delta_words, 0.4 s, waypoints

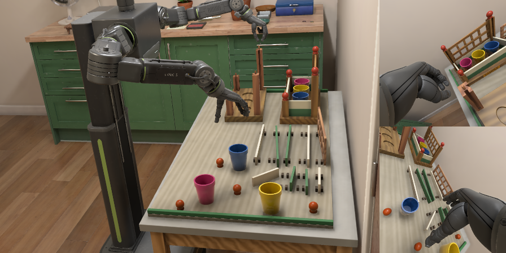R 69 646 1425, 0 100 0, 91 0 42, 81, tips 13 -10 103, 18 89 104, 3 90 105, -11 90 102, -24 88 86. L 277 621 2227, 3 99 -15, -98 6 20, 8, tips 13 -28 105, 20 -49 105, 5 -48 106, -8 -34 56, -18 -33 50. Base. Camera 910, -4 43 90, 99 10 0

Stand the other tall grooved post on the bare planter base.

R right 1 down 1 near 1 tipaway 0 L left 13 down 7 near 32 tipaway 9 tipleft 1 close 2t499498500i500501500m500500500r499500500l500500501 B500500500
